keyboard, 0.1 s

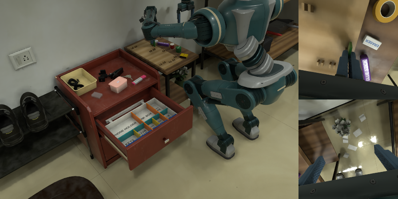R 208 788 1839, 1 100 0, 83 0 55, 110. L -33 846 1643, -1 100 0, 77 0 63, 4. Base. Camera 1386, -4 64 77, 100 7 0

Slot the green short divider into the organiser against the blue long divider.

L> r12 x4
